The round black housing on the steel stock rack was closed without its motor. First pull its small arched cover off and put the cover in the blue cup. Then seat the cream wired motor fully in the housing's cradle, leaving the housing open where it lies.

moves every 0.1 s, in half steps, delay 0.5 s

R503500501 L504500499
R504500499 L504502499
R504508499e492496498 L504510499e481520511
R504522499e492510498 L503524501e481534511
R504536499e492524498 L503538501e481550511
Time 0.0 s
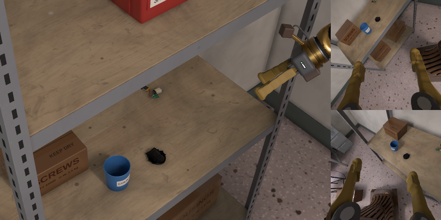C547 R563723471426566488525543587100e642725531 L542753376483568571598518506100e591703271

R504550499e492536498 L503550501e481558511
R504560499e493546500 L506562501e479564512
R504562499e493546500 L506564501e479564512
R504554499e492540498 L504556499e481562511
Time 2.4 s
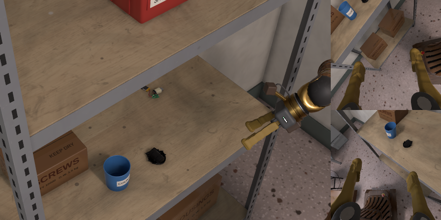C547 R563768471426566488525543587100e642770531 L542798376483568571598518506100e591747272

R494504495499500496500
R483510490500500490500
R473514485500502486500 L503500501
R460522481500504483500
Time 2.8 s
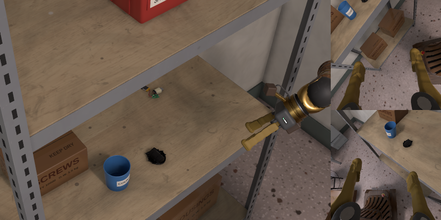C547 R564768470426566488525543587100e642770531 L542798376483568571598518506100e591748272

R452532479501506480500e457410476
R443542481501508477500e450398466
R437552485505512475500e442388455
R431562491506516474500e432384442
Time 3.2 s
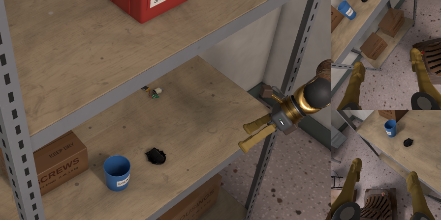C547 R561769469429570489527542587100e640765530 L542798376483568571598518506100e591748272

R428570501509520474500e423384429
R424574513513524479500e415388418
R423574526518526483500e410394404
R425572539520528486500e405404393
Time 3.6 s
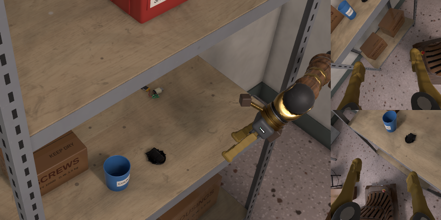C547 R551776466439579492536536586100e634751526 L542798376483568571598518506100e591748272

R427564550523528491500e407418384
R431552559527526496500e406432380
R435538564528524503500e411448379
R439522563529520507500e415460382
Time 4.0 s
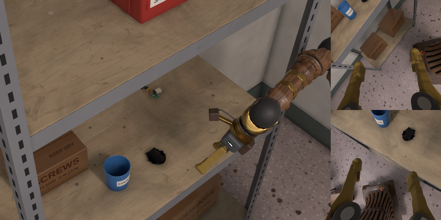C547 R538789467451587505552524582100e624732514 L542798376483568571598518506100e591747272

R442508561528516510500e422474389
R448496552527512511500e430486397
R455488545525510512500e436496410
R463484535521506510500e445502426
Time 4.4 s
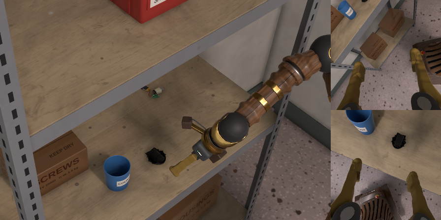C547 R525799476457587525565510575100e612719496 L542798376483568571598518506100e591748272

R474484525516504509500e453508445
R484490516511502505500e461512464
R493494507
hold
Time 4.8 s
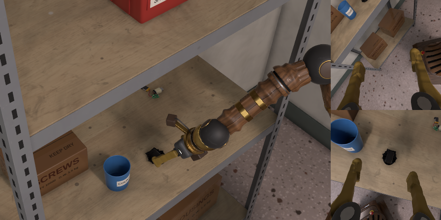C547 R517800484456581540570503571100e606714483 L542798376483568571598518506100e591748272

R503496501501500502500
hold
hold
hold
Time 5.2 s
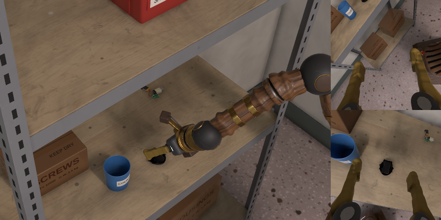C547 R512798488454575548572500569100e601712472 L542798376483568571598518506100e591748272

R502500499
R502502499500500500475
R497514507
R490528514497502499500
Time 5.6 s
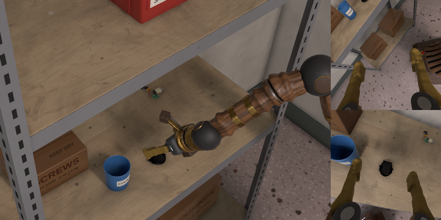C547 R511798488454574548572500569100e601712471 L542798376483568571598518506100e591748272

R484546523496504498500
R482556527495504496500
R482554527495504496500
R486544522495504496500
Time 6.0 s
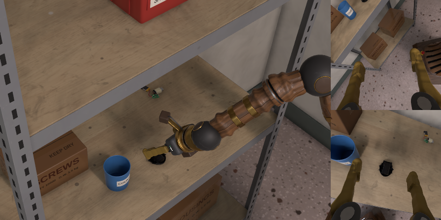C547 R511799488454574548572500569088e601712471 L542798376483568571598518506100e591748272

R491528516
R497514507
hold
hold
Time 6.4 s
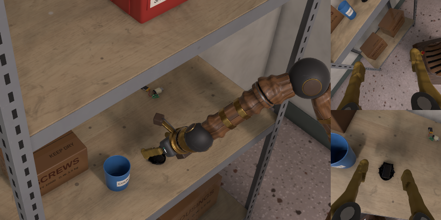C547 R508806492456576547573500568075e596716473 L542798376483568571598518506100e591748272

hold
hold
hold
R506496498
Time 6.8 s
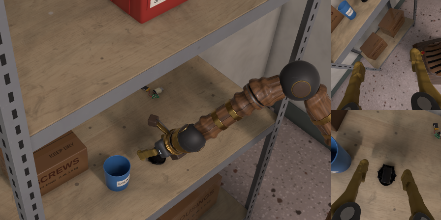C547 R506811494458578547574500567075e592720475 L542798376483568571598518506100e591748272

hold
hold
hold
R507516507500500500460
